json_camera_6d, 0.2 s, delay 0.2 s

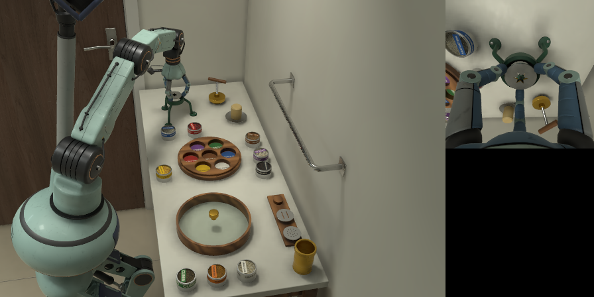R -199 -224 2112, -2 79 62, 35 -57 74, 54, tips 0 -33 147, 31 18 147, -31 18 146. Base. Camera 1247, 2 -78 -62
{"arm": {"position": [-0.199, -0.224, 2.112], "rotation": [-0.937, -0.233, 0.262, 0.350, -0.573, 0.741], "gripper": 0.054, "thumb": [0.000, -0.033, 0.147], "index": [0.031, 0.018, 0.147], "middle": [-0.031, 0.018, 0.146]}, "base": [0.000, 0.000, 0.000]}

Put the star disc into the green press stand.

{"arm": {"position": [-0.199, -0.223, 2.113], "rotation": [-0.933, -0.238, 0.269, 0.358, -0.571, 0.738], "gripper": 0.061, "thumb": [0.000, -0.038, 0.147], "index": [0.035, 0.020, 0.146], "middle": [-0.035, 0.020, 0.146]}, "base": [0.000, 0.000, 0.000]}
